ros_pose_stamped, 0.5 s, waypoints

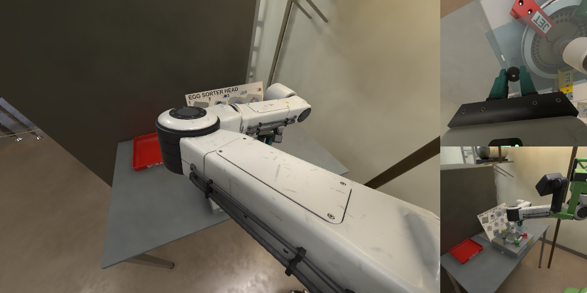R 769 -219 977, 0 0 -100, 36 93 0, 27. Base. Camera 509 154 1444, 57 -35 -75, -52 -85 0
pose: {position: {x: 0.7690, y: -0.2194, z: 0.9771}, orientation: {x: -0.181, y: -0.983, z: 0.000, w: 0.002}}
gripper: {position: 0.0267}
base: {forward: 0.0000, left: 0.0000, turn_left: 0.000}

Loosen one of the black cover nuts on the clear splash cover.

pose: {position: {x: 0.7686, y: -0.2196, z: 0.9764}, orientation: {x: 0.411, y: -0.912, z: 0.000, w: 0.002}}
gripper: {position: 0.0000}
base: {forward: 0.0003, left: -0.0005, turn_left: 0.000}
